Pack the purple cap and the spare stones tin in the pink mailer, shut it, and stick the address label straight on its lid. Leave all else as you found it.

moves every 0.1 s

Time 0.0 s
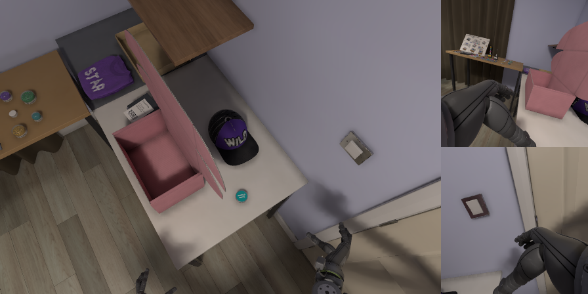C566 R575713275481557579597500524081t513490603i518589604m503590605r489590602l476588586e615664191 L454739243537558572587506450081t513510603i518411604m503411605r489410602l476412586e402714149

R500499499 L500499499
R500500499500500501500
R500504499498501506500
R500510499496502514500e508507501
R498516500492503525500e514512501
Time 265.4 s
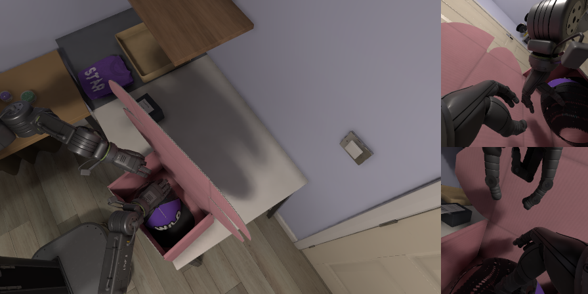C566 R440750317491592539572479567075t513495605i518581607m503585606r489585602l476585588e414725211 L432727325516598511407511536034t513482604i520436605m505436605r492466555l482467550e339704363

R507490492510500508500 L481532498501492516500r500500501l500500501
R507490492510500508500t501499500 L482531498501492515500
R507491492510500508500 L485532497500493513500e504502496
R507491492510500508500 L490534497500495509500e503501497
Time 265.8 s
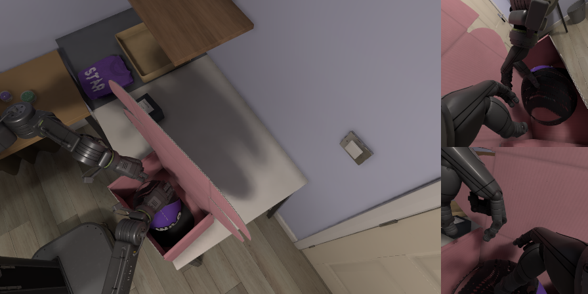C566 R443747315482585550574478564076t513494605i518581607m503585606r489585602l476585588e413725206 L426738325498599513404495527037t513485605i520436606m505436605r492466556l482467550e340705362

R506492493509501508500 L495535497500497505500e502505497
R504494495 L498532498500499502500e503510496
L500528498e502512496
L499518498
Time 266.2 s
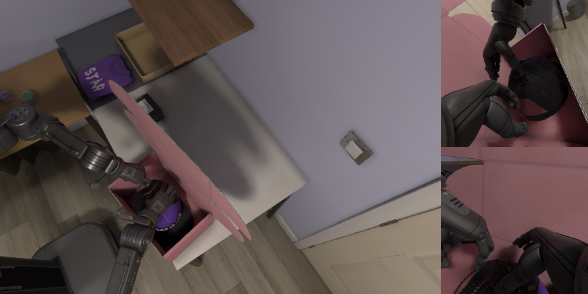C566 R445745313478580555575478562076t513494605i518581607m503585606r489585602l476585588e413725203 L426750324494599513404491526037t513485605i520436606m505436605r492466556l482467550e340707361

R498499500 L499508499
hold
hold
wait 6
Rt500500499
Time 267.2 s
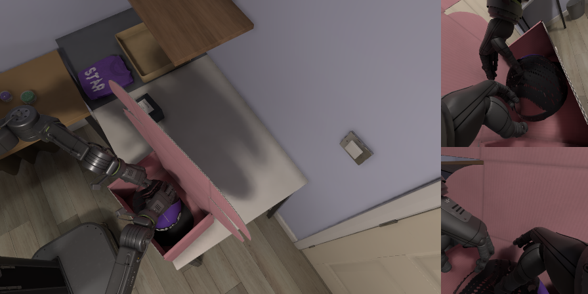C566 R445745313478580555575478562076t513494605i518581607m503585606r489585602l476585588e413725203 L426751324495599513404492526037t513485605i520436606m505436605r492466556l482467550e340708361

hold
Rt500499500
hold
L498505501
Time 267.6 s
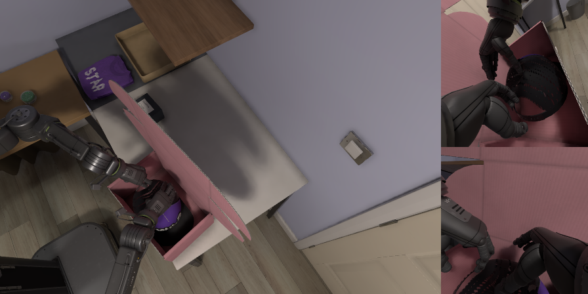C566 R445745313478580555575478562077t512494604i518582606m503585606r489585602l476585588e413725203 L426751324495599513404492526037t513485605i520436606m505436605r492466556l482467550e340708361

Rt501500500 L498512501
L498518501
L498520501
L498520501
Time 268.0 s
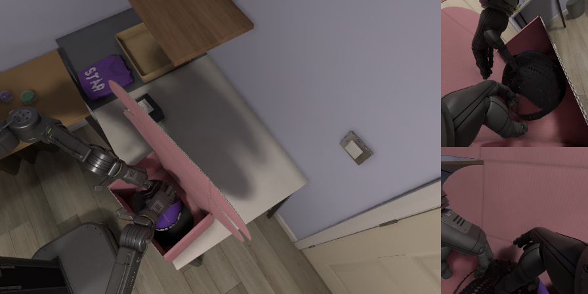C566 R445745313478580555575478562076t512494604i518582606m503585606r489585602l476585588e413725203 L426756324495599513404492526037t513485605i520436606m505436605r492466556l482467550e340711361

L497520501
Rt502500500 L497519501
L498518501
L498512501
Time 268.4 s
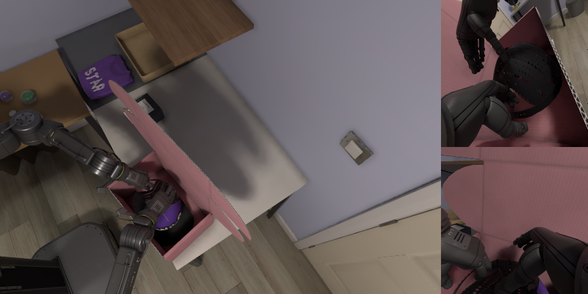C566 R445745313478580555575478562076t513495605i518582606m503585606r489585602l476585588e413725203 L426763325495599513404492526037t513485605i520436606m505436605r492466556l482467550e339714361

L498506500
hold
hold
L499499500
Rt501498500
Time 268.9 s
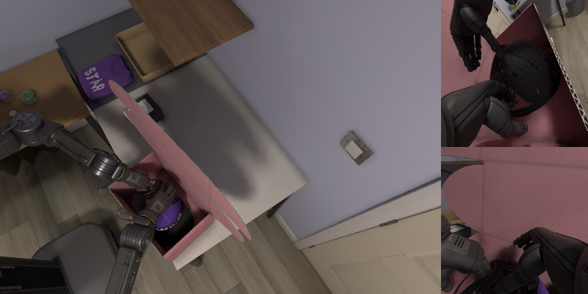C566 R445745313478580555575478562076t513495605i518582606m503585606r489585602l476585588e413725203 L425765325495599513404492526037t513485605i520436606m505436605r492466556l482467550e339715360

Lt500499500i500502500m500501500
Lt500495500i500506500m500505500
hold
Lt500495500i500506500m500505500
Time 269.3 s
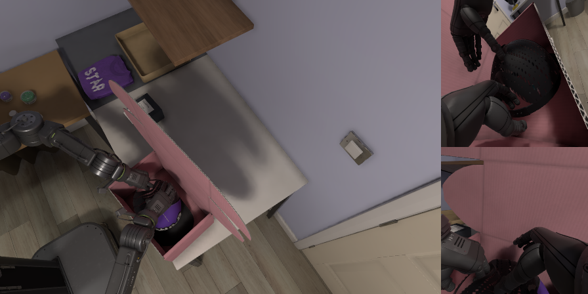C566 R445745313478580555575478562077t513494605i518582606m503585606r489585602l476585588e413725203 L425765325495599513404492526028t513481605i520441606m505440605r492466556l482467550e339715360

Ri500502499 Lt500496500i500506500m500505500
Lt500496500i500506500m500505500
Rt500499499 Lt500496500i500506500m500505500
Lt500495500i500506500m500505500
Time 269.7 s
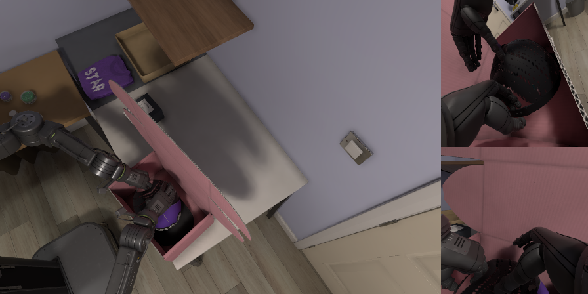C566 R445745313478580555575478562076t513494604i518581607m503585606r489585602l476585588e413725203 L425765325495599513404492526017t513477605i520449606m505446605r492466556l482467550e339715360

Rt500499499 Lt500495500i500506500m500505500
Lt500495500i500506500m500505500
Lt500495500i500507500m500505500
Lt500500499i500507499m500505500
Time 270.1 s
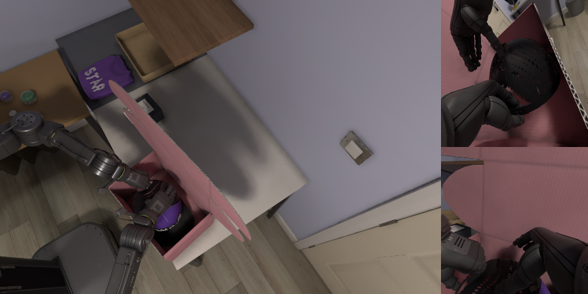C566 R445745313478580555575478562076t512494604i518581607m503585606r489585602l476585588e413725203 L425765325495599513404492526006t513472605i520456606m505452605r492466556l482467550e339715360

Li500507498m500505500
Rt502500501 Lt500502500m500505500
L499500500m500505500
L499501500500501501500m500506500
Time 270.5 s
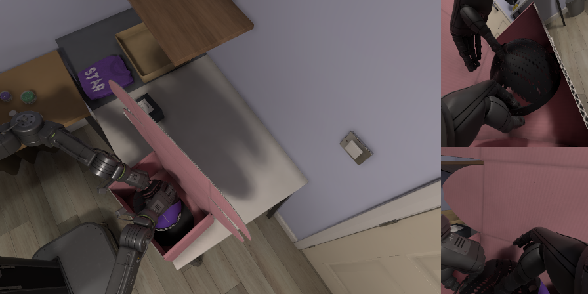C566 R445745313478580555575478562076t513494605i518581607m503585606r489585602l476585588e413725203 L426765325495599513404492526003t512475605i520462604m506458606r492466556l482467550e339715360

L499502500t500495499i500499501m500502499
L499503500t501485496i498503499m499505496r500500498l500500498
L499503500t502477492i497508497m498508494
Lt503478491i497509496m499509494r500500497l501500498
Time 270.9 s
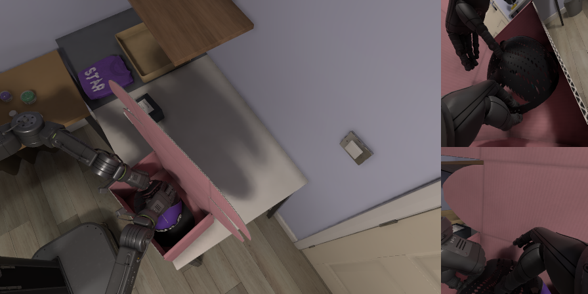C566 R445745313478580555575478562076t512494605i518581607m503585606r489585602l476585588e413725203 L426766325494599513404491527000t512468603i520463604m506461604r492466554l482467549e339716360

Li497509496m498509496l501500498
L498500499t503481492m498509496r500500498
Lr500500498l500500498
Li499509496r500500498l500500498
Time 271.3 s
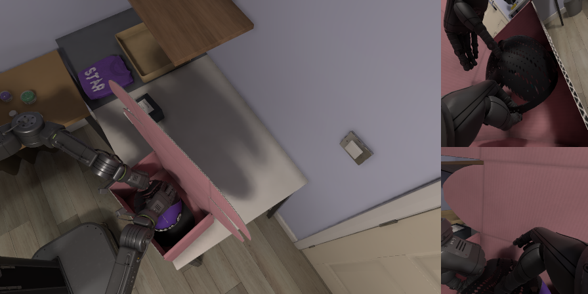C566 R445745313478580555575478562076t512494605i518581607m503585606r489585602l476585588e413725203 L426766324494599513404491527000t511468603i516463604m505463604r492466552l483467547e339716360

Lm499508495r500500498
Lr500500498l500500498
Lr500500498
Lr500499498l500499498
Rt502501500 L499499500
hold
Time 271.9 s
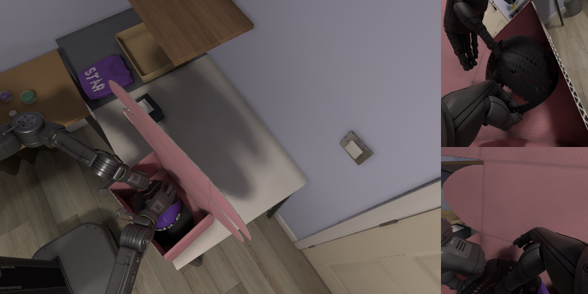C566 R445745313478580555575478562076t513494605i518581607m503585606r489585602l476585588e413725203 L426766324494599513404491527000t512468603i518464603m505463604r492466548l482466544e339716360

Rt502501499 Lr499499499l500499499
hold
hold
Rt501500500i500503499 Lr500499499
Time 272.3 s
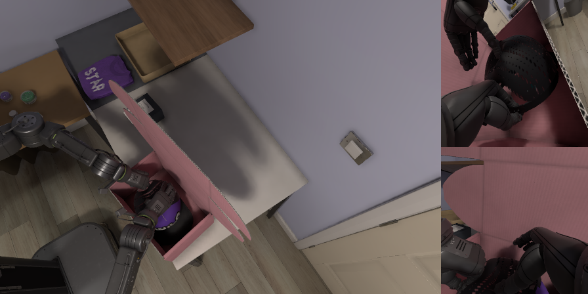C566 R445745313478580555575478562076t513495604i518582607m503585606r489585602l476585588e413725203 L426766325494599513404491527000t512468603i518464603m505463604r491465547l482465543e339716360

R499497499
R500495498t501500501
R501494498
R502493498
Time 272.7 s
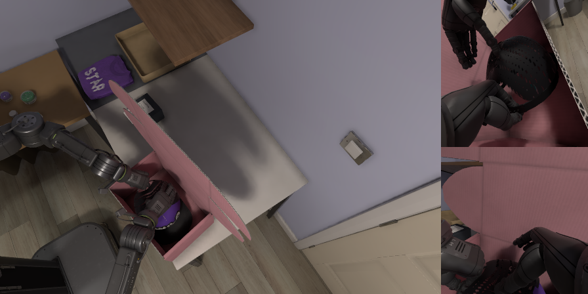C566 R445744313478580555575478562076t513495604i517581607m503585606r489585602l476585588e413724203 L426766324494599513404491527000t512467603i518464603m505463604r492464547l482465543e339716360

R502493497
R502493497
R502493497t500499500 Lt503484494i498506497m499506496
R502492497 Lt503486495i498505498m500505497
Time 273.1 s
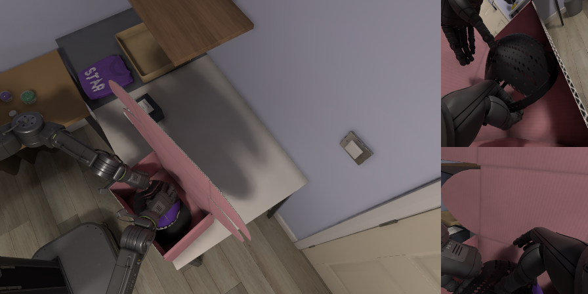C566 R446742312478580555575478562075t513495605i517581607m503585606r489585602l476585588e413723202 L426766324494599513404491527000t512467603i518464603m506463604r492464547l482465543e339716360

R502492497 Lt503484494i498507497m499507496
R502493497 Lt503481492i498508496m498508495
R501493497 Lt504480491i498509495m498509495
R501493497
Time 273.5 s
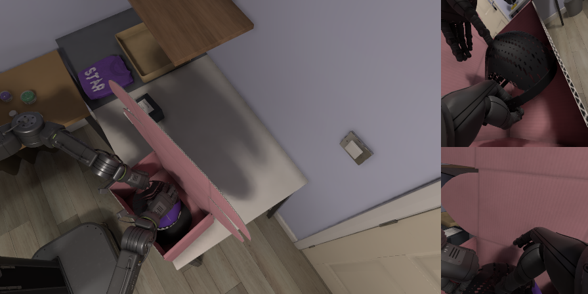C566 R447740311478580555575478562075t512495605i517581607m503585606r489585602l476585588e414722202 L426766324494599513404491527000t512465603i520464603m505463604r492464547l482465543e339716360

R501493497t501498500 Li497507496
R502493497
R502493497 Lt502486494i497506497m499508495r500499499l500499499
R502493497 Lt501495498i500503498m499503498r500499498
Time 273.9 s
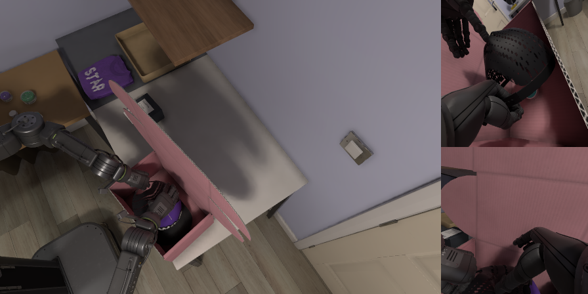C566 R448738310478580555575478562075t513496605i517581607m503585606r489585602l476585588e414721201 L426766324494599513404491527000t512465603i520463604m505463604r492464546l482465542e339716360

R502493497t501497499 Lt500501500i501501500m499500500r500499500
R502492497 Lt500501500r500501502l501501502
R502492497t501496499 Lr500501503l501502503
R502492497500499501500t500495499 Lr500501503
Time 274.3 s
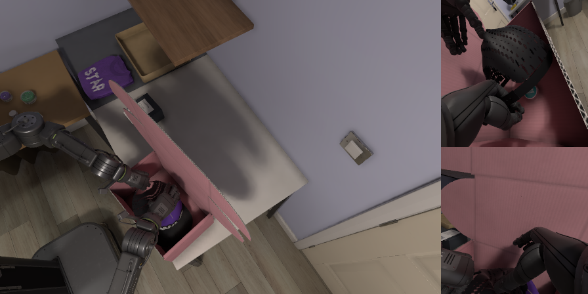C566 R450736309478580556575478562074t514496605i517581607m503585606r489585602l476585588e414721201 L426766324494599513404491527000t512467603i521462604m504461605r492465548l482466544e339716360

R502493496 Lr500501503l500501502
R502492496t498494498 Ll500500502
R502492496 L498501502500499500500
R501491496t497492498
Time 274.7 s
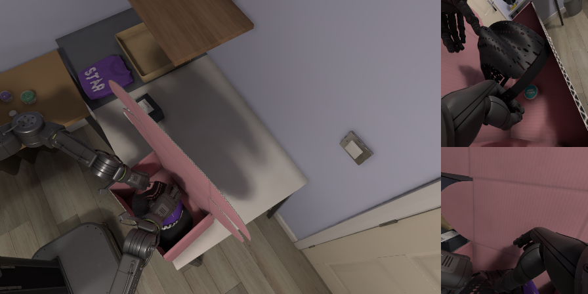C566 R451734308477580556575478562074t515497605i517582606m503585606r489585602l476585588e414720201 L426766324494599513404491527000t512467603i521462604m504461605r492466550l482466546e339716360

R501493497 Lm501502500
Rt496492498
Rt496492498 Lm501503499
hold
Rt496492497
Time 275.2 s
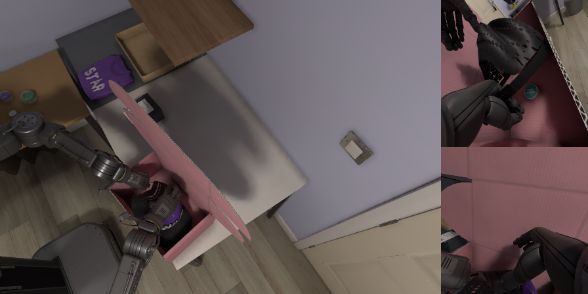C566 R451734308478580556575478562075t514495605i518582606m503585606r489585602l476585588e414719201 L426766324494599514404491527000t512467603i521462604m505461606r492465550l482466546e339716360

hold
Rt496492497
Rt496493498 Li499501500m499502499
hold
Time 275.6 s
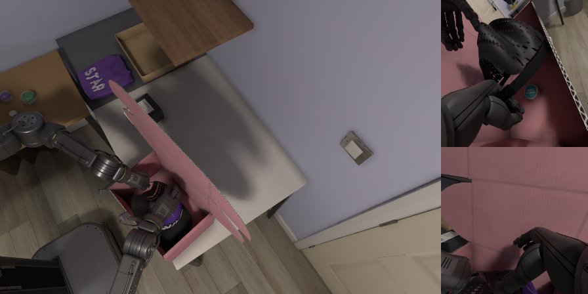C566 R451734308478580556575478562077t513494604i518582606m503585606r489585602l476585588e414719201 L426766324494599514404491527000t512467603i521462604m505461606r492465550l482466546e339716360

Rt496493498i500502499
hold
Li499502500
R499497498499500500500t496493498
R500495497498502501500
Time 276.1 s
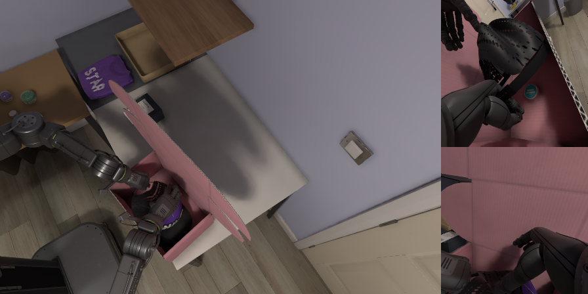C566 R451734308478580556576478561076t513494605i517581607m503585606r489585602l476585588e414719200 L426766324494599514404491527000t512468603i520463604m505461606r492465550l482466546e339716360

R502494495497504502500
R503493495496505502500
R504493494496505503500t495493497
R503493494496504503500
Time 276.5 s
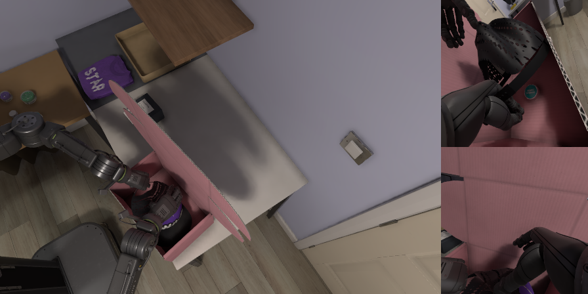C566 R452733306479581555580482557076t514494604i517581607m503585606r489585602l476585588e415718201 L426766324494599514404491527000t512468603i520463604m505461606r492465550l482466546e339715360

R503493494496504503500
R504492494496504502500
R504492494496505502500
R504492494496505502500
